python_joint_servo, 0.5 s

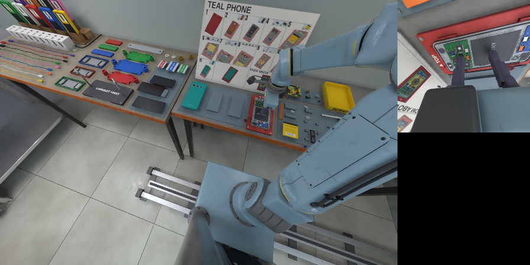R joints 18 16 29 120 -25 55 93, 454 48 850, 0 0 -100, -100 0 0, 42. Torso joints 341. Base. Camera 1 204 1309, 44 14 -89, 31 -95 0
arm.servo_j([0.310, 0.271, 0.510, 2.089, -0.431, 0.957, 1.627])
arm.gripper.move(0.042)
torso.move(0.341)
base.move(0.000, 0.000, 0.000)

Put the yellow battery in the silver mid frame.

arm.servo_j([0.455, 0.167, 0.575, 2.132, -0.389, 1.017, 1.039])
arm.gripper.move(0.062)
